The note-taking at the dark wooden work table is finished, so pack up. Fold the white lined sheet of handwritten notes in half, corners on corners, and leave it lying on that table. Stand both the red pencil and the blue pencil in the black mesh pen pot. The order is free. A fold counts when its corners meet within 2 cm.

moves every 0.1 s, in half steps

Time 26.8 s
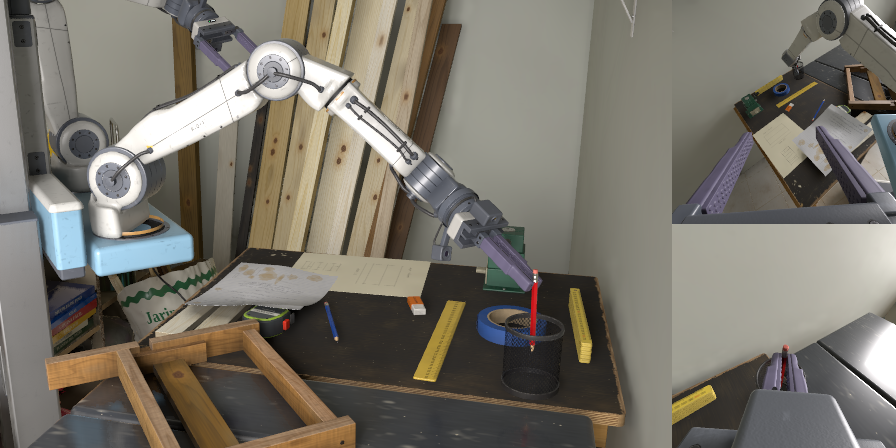C517 R571599496551544426419496442006e479527554 L456534640564553444428514432080e352491639

R501574502
R500558500
R500544500
R500526500
hold
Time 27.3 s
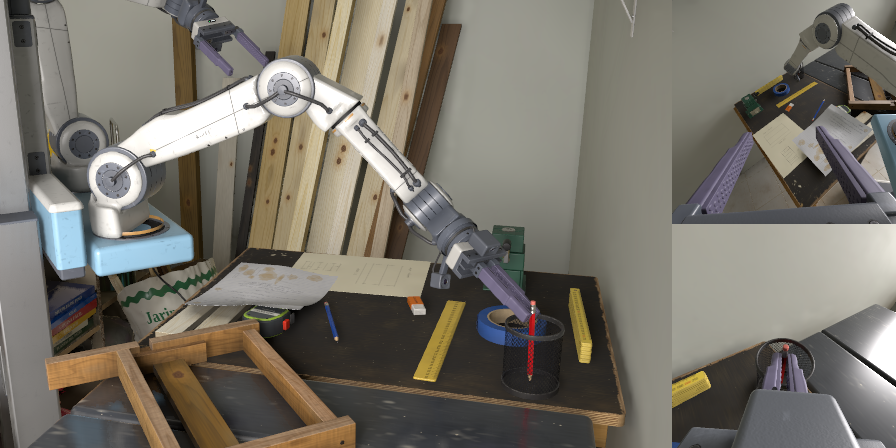C517 R571609497551544426419496441006e482534553 L456534640564553444428515432080e352491639

hold
hold
R500500500501500502516
hold
hold
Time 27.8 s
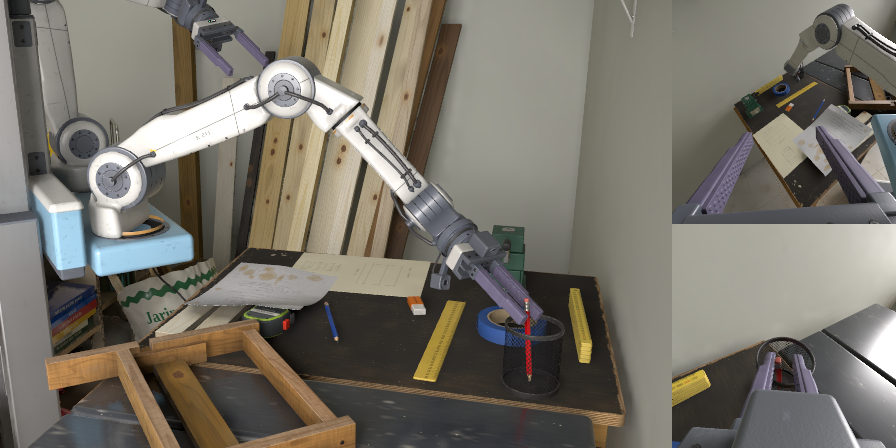C517 R571609497551544426419496441022e483534553 L456534640564553444428514432080e352491639

hold
R500496500
R499476503
R496454506504498498500
R490436511514496496500
